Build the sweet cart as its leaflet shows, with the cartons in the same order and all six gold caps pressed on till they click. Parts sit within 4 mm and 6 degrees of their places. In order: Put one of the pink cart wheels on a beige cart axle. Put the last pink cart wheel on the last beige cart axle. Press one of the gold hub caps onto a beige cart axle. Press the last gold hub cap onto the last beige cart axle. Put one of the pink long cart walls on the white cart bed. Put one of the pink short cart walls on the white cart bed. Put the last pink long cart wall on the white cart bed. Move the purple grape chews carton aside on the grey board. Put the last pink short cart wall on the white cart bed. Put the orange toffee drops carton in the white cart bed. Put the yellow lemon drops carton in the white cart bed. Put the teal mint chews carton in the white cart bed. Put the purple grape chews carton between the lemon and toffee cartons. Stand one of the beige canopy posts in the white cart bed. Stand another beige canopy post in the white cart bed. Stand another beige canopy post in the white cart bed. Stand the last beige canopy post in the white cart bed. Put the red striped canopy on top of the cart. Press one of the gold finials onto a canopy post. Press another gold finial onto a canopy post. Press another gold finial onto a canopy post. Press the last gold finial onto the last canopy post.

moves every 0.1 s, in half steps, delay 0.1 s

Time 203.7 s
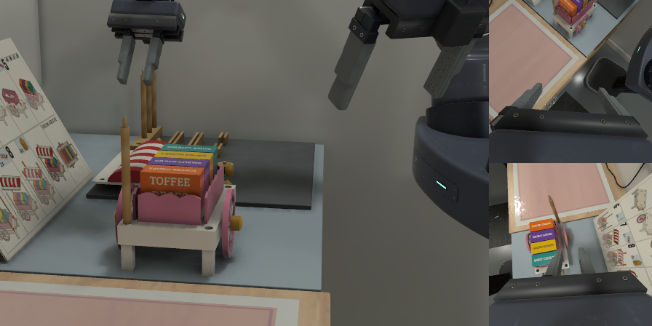C516 R462557542486582444403500525029e537486605 L539539429475588539584500554110e609458453

R498504607500530500500
R496508610502530500500
R499508611502530500500
R498508609500530500500
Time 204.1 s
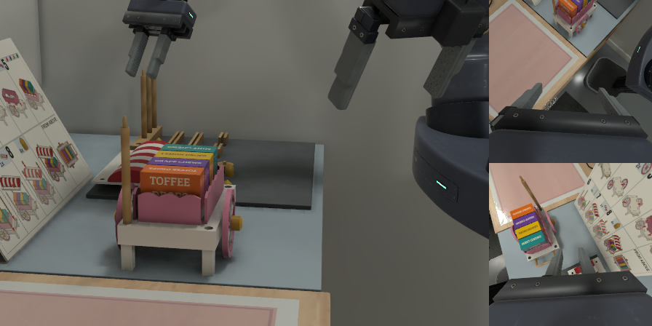C516 R461558563475582448410500544029e546481616 L539539429475588539584500554110e609458453

R498510609500530500500
R500512609500530500500
R500512609500530500500
R498512607500530500500
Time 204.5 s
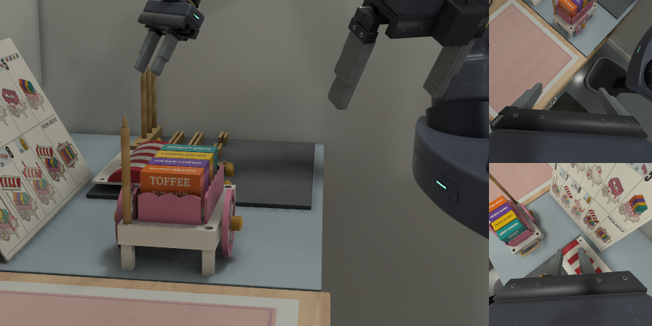C516 R461561590463582457424500565029e553479623 L539539429475589539584500554110e609458453

R499512611500530500500
R498512609500530500500
R498514609500530500500
R496516608500530500500
